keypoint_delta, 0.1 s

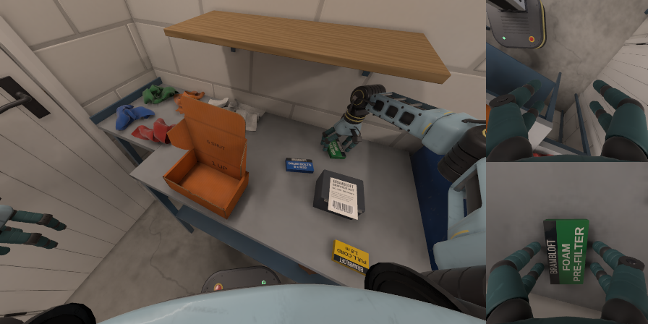R 386 493 470, 0 100 0, -100 0 5, 74, tips 19 -45 131, 19 45 131, -19 45 131, -19 -45 131. L -457 376 85, 0 100 0, -99 0 -13, 74, tips 19 45 131, 19 -45 131, -19 -44 131, -19 45 131. Base. Head -6 52. Camera 512, 0 79 61, 100 0 0

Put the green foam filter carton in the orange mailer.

R500503500504501500495501501t500500500i500501500m500500500r500500500 L500500500505500501496500500i500500500m500500500 B500500500 E500500
